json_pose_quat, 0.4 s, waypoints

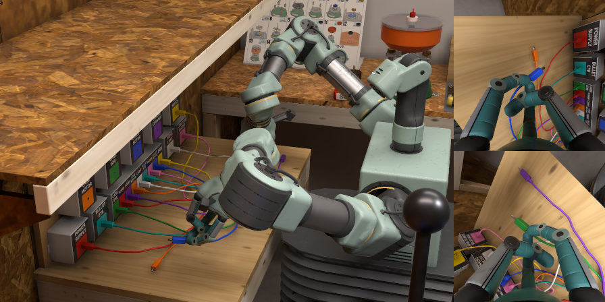R 404 -174 73, 17 -53 -83, -16 82 -56, 12, tips 0 28 100, 7 1 143, -7 0 143. L 430 258 67, 55 20 -81, 75 30 59, 13, tips 0 -28 100, 6 -3 143, -7 -4 143. Base. Camera -33 1433 846, 28 -86 -42, -95 -30 -1
{"right": {"position": [0.404, -0.174, 0.073], "rotation": [0.058, -0.101, 0.951, -0.286], "gripper": 0.012, "thumb": [0.000, 0.028, 0.100], "index": [0.007, 0.001, 0.143], "middle": [-0.007, 0.000, 0.143]}, "left": {"position": [0.430, 0.258, 0.067], "rotation": [0.178, 0.538, 0.785, 0.252], "gripper": 0.013, "thumb": [0.000, -0.028, 0.100], "index": [0.006, -0.003, 0.143], "middle": [-0.007, -0.004, 0.143]}, "base": [0.000, 0.000, 0.000]}

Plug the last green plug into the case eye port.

{"right": {"position": [0.410, -0.039, 0.107], "rotation": [0.148, -0.294, 0.912, -0.244], "gripper": 0.000, "index": [-0.002, -0.001, 0.138], "middle": [0.002, -0.001, 0.138]}, "left": {"position": [0.433, 0.269, 0.080], "rotation": [0.223, 0.669, 0.675, 0.218], "gripper": 0.000, "index": [-0.003, -0.001, 0.139], "middle": [0.002, -0.003, 0.138]}}
